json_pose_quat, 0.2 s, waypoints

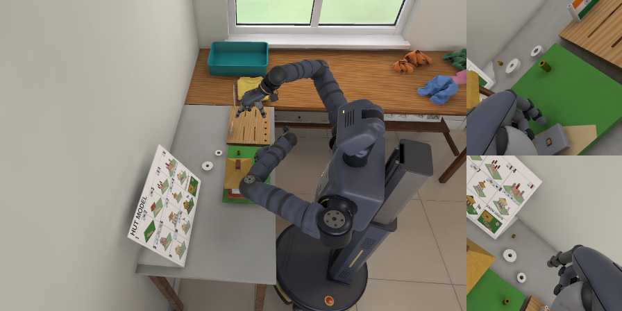R 478 -192 313, 0 0 -100, 95 31 0, 71, tips 15 -12 123, 15 106 124, 6 43 74, -10 40 66, -21 39 60. L 400 -172 34, -1 5 -100, -99 -13 0, 29, tips 14 -18 124, 15 -79 126, 6 -44 73, -10 -41 63, -22 -40 56. Base. Camera 201 717 1187, 24 -59 -77, -94 -33 -4
{"right": {"position": [0.478, -0.192, 0.313], "rotation": [0.003, 0.588, 0.809, 0.000], "gripper": 0.071, "thumb": [0.015, -0.012, 0.123], "index": [0.015, 0.106, 0.124], "middle": [0.006, 0.043, 0.074], "ring": [-0.010, 0.040, 0.066], "little": [-0.021, 0.039, 0.060]}, "left": {"position": [0.400, -0.172, 0.034], "rotation": [0.015, -0.751, 0.660, 0.019], "gripper": 0.029, "thumb": [0.014, -0.018, 0.124], "index": [0.015, -0.079, 0.126], "middle": [0.006, -0.044, 0.073], "ring": [-0.010, -0.041, 0.063], "little": [-0.022, -0.040, 0.056]}, "base": [0.000, 0.000, 0.000]}

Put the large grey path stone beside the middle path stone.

{"right": {"gripper": 0.072, "index": [0.016, 0.106, 0.124], "middle": [0.006, 0.044, 0.074], "little": [-0.021, 0.039, 0.059]}, "left": {"position": [0.407, -0.174, 0.060], "rotation": [0.015, -0.750, 0.661, 0.018], "gripper": 0.028, "thumb": [0.015, -0.017, 0.124], "index": [0.015, -0.076, 0.126], "middle": [0.006, -0.043, 0.075], "ring": [-0.010, -0.041, 0.064], "little": [-0.021, -0.040, 0.058]}}
